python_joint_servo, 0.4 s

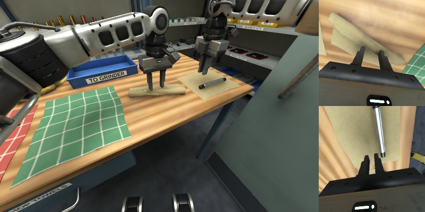R joints 116 27 -115 61 -64 91 -85, 557 -216 918, 0 0 -100, -91 -41 0, 15. L joints 99 5 -85 66 95 -99 -94, 498 -10 885, 1 1 -100, -41 91 0, 40. Torso joints 242. Base. Head -3 43. Camera 122 -4 1120, 73 -4 -68, -5 -100 0
right.servo_j([2.033, 0.473, -2.000, 1.073, -1.119, 1.593, -1.478])
right.gripper.move(0.015)
left.servo_j([1.728, 0.087, -1.477, 1.143, 1.664, -1.736, -1.647])
left.gripper.move(0.040)
torso.move(0.242)
base.move(0.000, 0.000, 0.000)
head.move(-0.050, 0.751)

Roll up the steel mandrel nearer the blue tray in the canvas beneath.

right.servo_j([2.031, 0.471, -2.000, 1.068, -1.119, 1.594, -1.480])
left.servo_j([1.719, 0.068, -1.483, 1.076, 1.649, -1.728, -1.698])
head.move(-0.047, 0.751)
